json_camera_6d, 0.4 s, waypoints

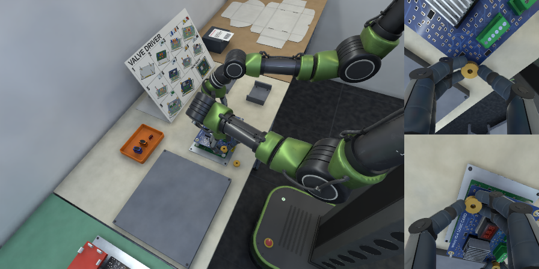R 47 -97 953, 4 59 81, 100 2 -7, 14, tips 0 -16 145, 12 14 146, -12 16 147. L 80 48 846, 4 58 81, 99 -15 6, 14, tips 0 16 145, 12 -15 146, -12 -16 146. Base. Camera 766, -5 -58 -81
{"right": {"position": [0.047, -0.097, 0.953], "rotation": [0.051, -0.810, 0.584, 0.998, 0.016, -0.065], "gripper": 0.014, "thumb": [0.000, -0.016, 0.145], "index": [0.012, 0.014, 0.146], "middle": [-0.012, 0.016, 0.147]}, "left": {"position": [0.080, 0.048, 0.846], "rotation": [-0.158, -0.798, 0.581, 0.987, -0.153, 0.058], "gripper": 0.014, "thumb": [0.000, 0.016, 0.145], "index": [0.012, -0.015, 0.146], "middle": [-0.012, -0.016, 0.146]}, "base": [0.000, 0.000, 0.000]}

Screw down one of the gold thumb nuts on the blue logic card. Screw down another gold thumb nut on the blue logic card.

{"right": {"position": [0.047, -0.102, 0.946], "rotation": [-0.339, -0.752, 0.565, 0.939, -0.304, 0.159], "gripper": 0.021, "thumb": [0.000, -0.020, 0.145], "index": [0.012, 0.018, 0.147], "middle": [-0.012, 0.020, 0.147]}, "left": {"position": [0.079, 0.045, 0.840], "rotation": [-0.563, -0.655, 0.503, 0.825, -0.478, 0.301], "gripper": 0.022, "thumb": [0.000, 0.020, 0.145], "index": [0.012, -0.019, 0.146], "middle": [-0.012, -0.020, 0.147]}, "base": [0.000, -0.001, 0.000]}
